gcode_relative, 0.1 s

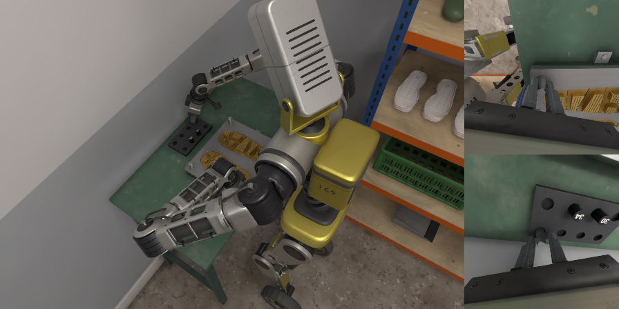R 582 -124 43, 27 12 -96, -39 92 0, 25. L 224 85 54, -6 -19 -98, 96 -29 0, 15. Base. Camera -154 539 1169, 36 -43 -83, -83 -55 -8

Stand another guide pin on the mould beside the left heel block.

T1 G91 G1 X0.0 Y0.4 Z-0.5
T2 G91 G1 X0.0 Y0.0 Z-0.5 A0.0 B0.0 C0.0 S9.8
